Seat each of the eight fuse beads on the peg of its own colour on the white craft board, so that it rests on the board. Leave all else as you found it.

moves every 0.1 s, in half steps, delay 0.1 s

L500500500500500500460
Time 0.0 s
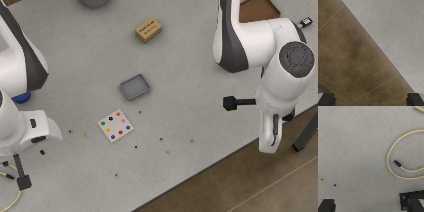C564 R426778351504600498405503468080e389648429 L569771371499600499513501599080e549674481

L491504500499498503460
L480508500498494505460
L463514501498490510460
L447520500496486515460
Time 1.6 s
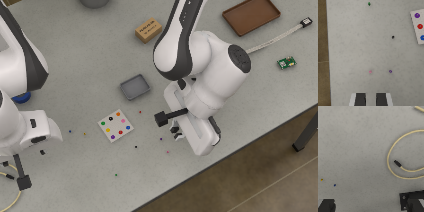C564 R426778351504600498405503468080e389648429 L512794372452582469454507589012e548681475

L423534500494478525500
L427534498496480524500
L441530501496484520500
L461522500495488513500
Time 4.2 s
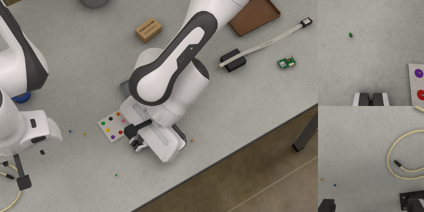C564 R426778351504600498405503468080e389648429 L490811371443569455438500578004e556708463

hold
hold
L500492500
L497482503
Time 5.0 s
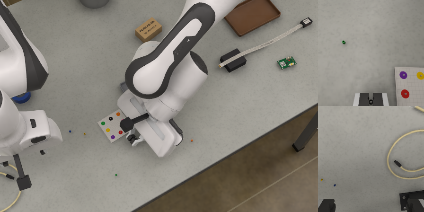C564 R426778351504600498405503468080e389648429 L486806374441569457441500581004e556702465

L440502571500520500500
L450512560500516500500
L464518543501512502500
L482518524503508501500
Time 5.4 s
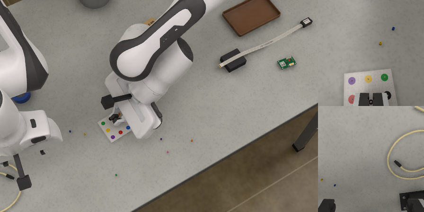C564 R426778351504600498405503468080e389648429 L474805389436569465453501588004e558702466

L490516511
L496510502
hold
L500502500
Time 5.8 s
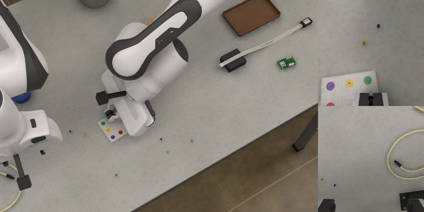C564 R426778351504600498405503468080e389648429 L471808392435569468456500590004e558704465

hold
hold
hold
L502504499
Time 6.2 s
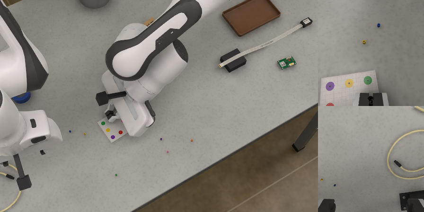C564 R426778351504600498405503468080e389648429 L471809392435569468456500590004e558705465

L502506499
L501506502
L500506500
L500506500
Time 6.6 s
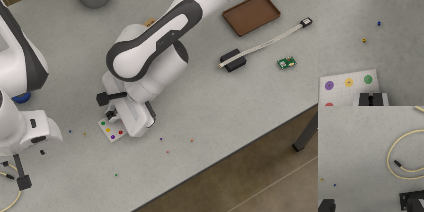C564 R426778351504600498405503468080e389648429 L472810392435569468456500590004e558706464

hold
L500502500
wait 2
L500502500500500500510
L500502500500500500508
hold
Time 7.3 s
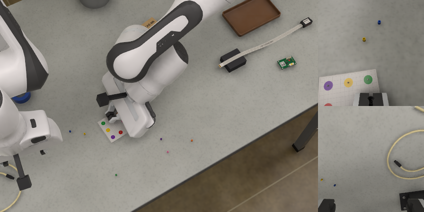C564 R426778351504600498405503468080e389648429 L472810392435569468456500590004e558706464

hold
hold
hold
L500498500
hold
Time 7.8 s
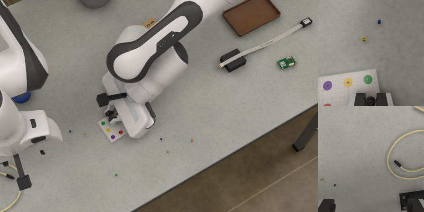C564 R426778351504600498405503468080e389648429 L472811392435569468456500590012e558707464

hold
hold
L500492500
L503484501
L515476504500498500500
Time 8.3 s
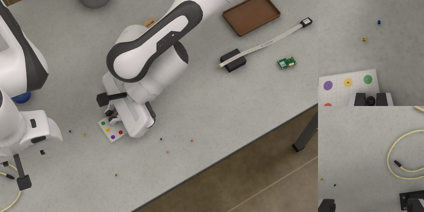C564 R426778351504600498405503468080e389648429 L472810392435569468456500590012e558706464

L533474509500496500500
L555478515499494498500
L569488521500494500500
L574502521502494499500
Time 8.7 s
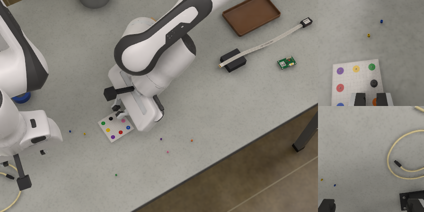C564 R426778351504600498405503468080e389648429 L479804394437569466453501588012e565702468

L568512519502496499500
L548516513500498500500
L533520509501496502500
L513514505
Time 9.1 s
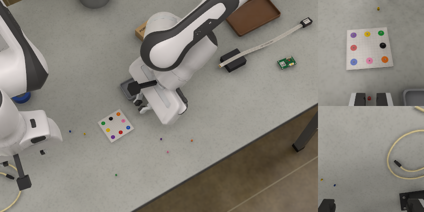C564 R426778351504600498405503468080e389648429 L493806398438570464450501586012e577703473

L505510502
hold
hold
hold
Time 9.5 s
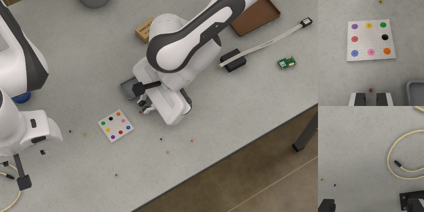C564 R426778351504600498405503468080e389648429 L495808398438569463449500586012e579706473

L493504494
L488508492
L486510493
L493510494
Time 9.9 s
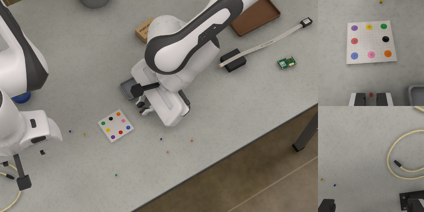C564 R426778351504600498405503468080e389648429 L493809398438569463449500586012e578707472

L497510497
L497508499
hold
hold
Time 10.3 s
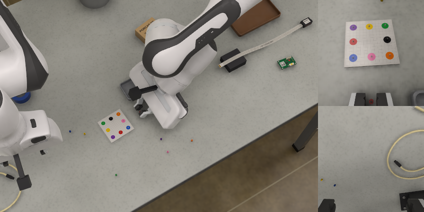C564 R426778351504600498405503468080e389648429 L492811397438569463449500586012e577710471

L500500500500500500497
L500500500500500500497
L500500500500500500497
hold
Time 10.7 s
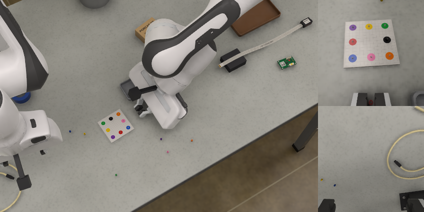C564 R426778351504600498405503468080e389648429 L492811397438569463449500586008e577710471

L500500500500500500497
hold
hold
L500500500500500500505
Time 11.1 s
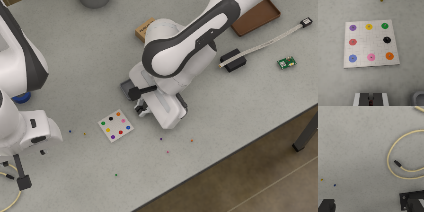C564 R426778351504600498405503468080e389648429 L492811397438569463449500586004e577710471

hold
hold
hold
hold
L500490500
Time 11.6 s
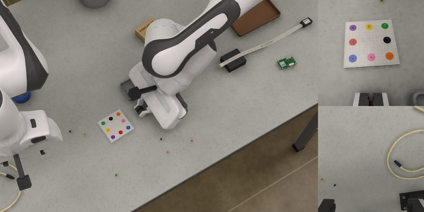C564 R426778351504600498405503468080e389648429 L492811397438569463449500586004e577710471

L499482498
L491474489
L479472479
L467474460499498498500
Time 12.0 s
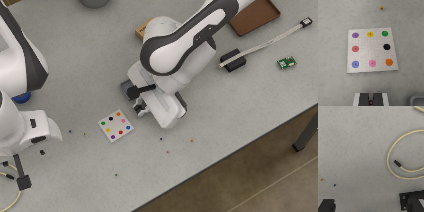C564 R426778351504600498405503468080e389648429 L490807395438569463449500586004e576706471

L456484447
L454500448499498498500
L464510455
L475516470
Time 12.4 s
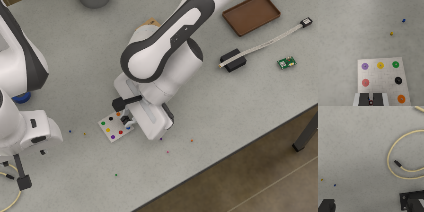C564 R426778351504600498405503468080e390648429 L481805385439570463448500585004e560699467

L485516482500498500500
L497516493
L499512498
hold
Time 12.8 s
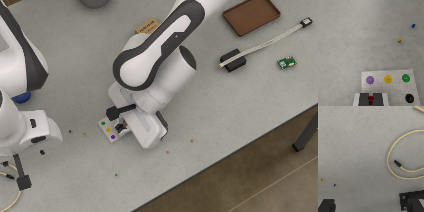C564 R426778351504600498405503468080e389648429 L479808381439570462447500585004e555702465

hold
hold
hold
L500502500
L500506500
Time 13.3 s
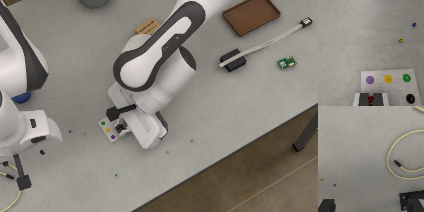C564 R426778351504600498405503468080e389648429 L479809381439570462447500585004e555704464

L500506500
L500506500
L500506500
L500508500
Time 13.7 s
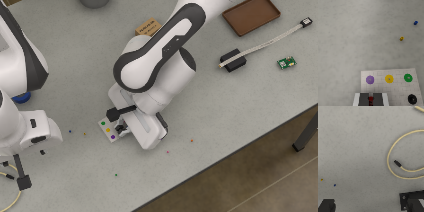C564 R426778351504600498405503468080e389648429 L479810381439570462447500585004e555705464

hold
hold
hold
hold
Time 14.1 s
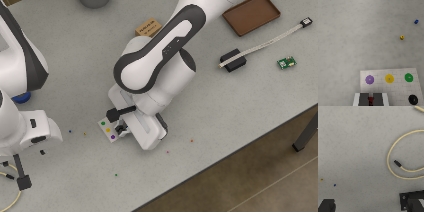C564 R426778351504600498405503468080e389648429 L479811381439570462447500585004e555705464

hold
hold
hold
L500500500500500500510
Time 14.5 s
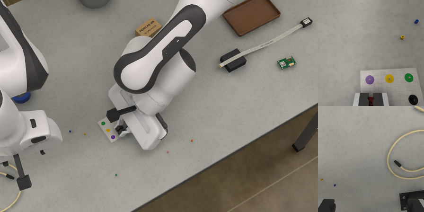C564 R426778351504600498405503468080e389648429 L479811381439570462447500585004e555705464

L500500500500500500508
hold
L500500500
hold
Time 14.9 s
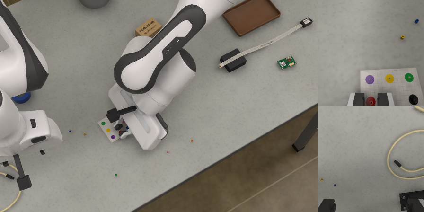C564 R426778351504600498405503468080e389648429 L479811381439570462447500585012e555706464

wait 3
L500492500
L498482501
L487474500
L470474501500504500500
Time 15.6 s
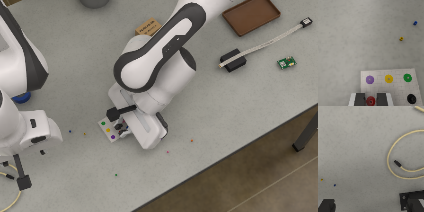C564 R426778351504600498405503468080e389648429 L479809381439569462447500585012e555704464

L445478501500508500500
L434486499498508501500
L428498502498508501500
L437510502500506500500
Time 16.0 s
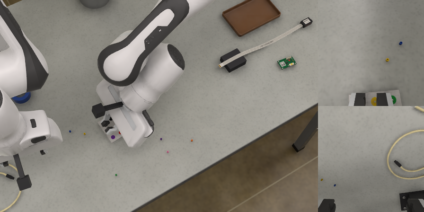C564 R426778351504600498405503468080e389648429 L468804381437569465451500587012e547700464

L451516503500506500500
L473518499
L490514498498502501500
L494508501
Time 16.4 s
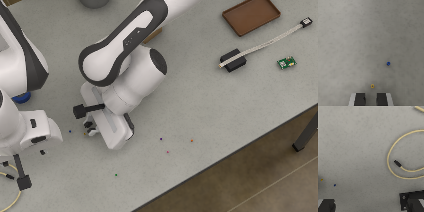C564 R426778351504600498405503468080e389648429 L458807381436569467455500589012e539703463

hold
hold
hold
hold
L494504496
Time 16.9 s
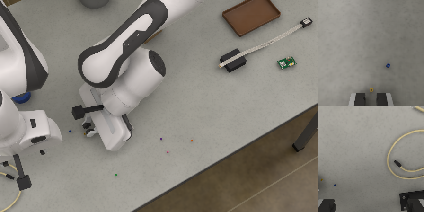C564 R426778351504600498405503468080e389648429 L457808381435569467455500589012e539705462

L486508493
L485510496
L491510495
L497510497
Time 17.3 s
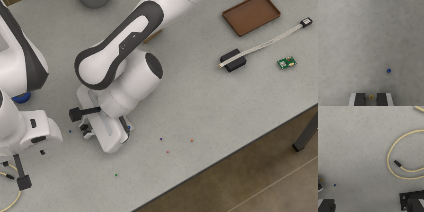C564 R426778351504600498405503468080e389648429 L455810380435569468455500589012e537706462

L497508499
L500504500
hold
hold
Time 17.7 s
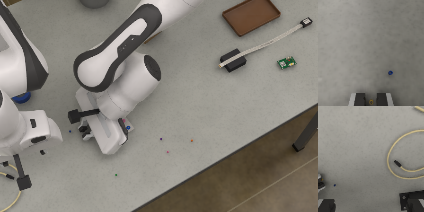C564 R426778351504600498405503468080e389648429 L454811380435569467455500589012e536708461

L500500500500500500497
L500500500500500500497
hold
L500500500500500500497
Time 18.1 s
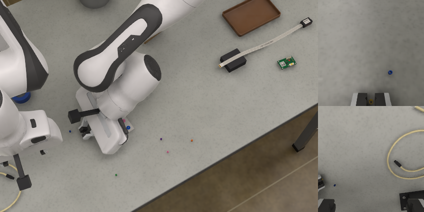C564 R426778351504600498405503468080e389648429 L454811380435569467455500589008e537708461

hold
hold
hold
L500500500500500500497
hold
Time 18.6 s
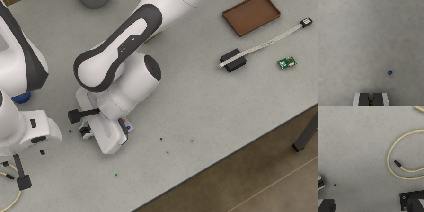C564 R426778351504600498405503468080e389648429 L454811380435569467455500589004e537708461

hold
L500492500500500500505
L502482499
L511472499500498500500
L521470503502494499500
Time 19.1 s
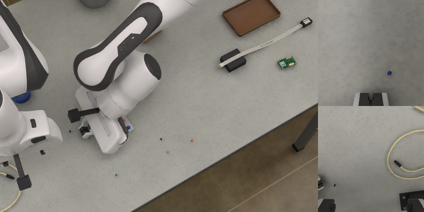C564 R426778351504600498405503468080e389648429 L454809380435568467455500589004e537706462

L541476508502492499500
L553486511500492500500
L560502510500492500500
L548514509501494502500
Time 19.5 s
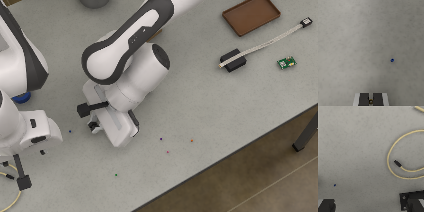C564 R426778351504600498405503468080e389648429 L463804381438569463450501587004e544702463

L531518506501496502500
L517518503
L504514500
L502512499
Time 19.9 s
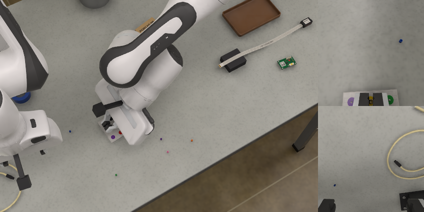C564 R426778351504600498405503468080e389648429 L470807383438569462447500585004e553707463

hold
L501502502500498500500
hold
hold
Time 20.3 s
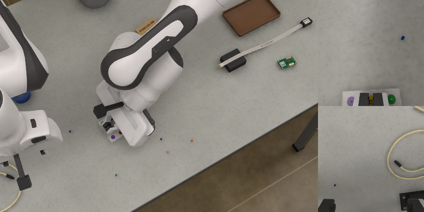C564 R426778351504600498405503468080e389648429 L470809383438569461447500585004e554709463

L500502500
L498504501
L500506500
L500506500
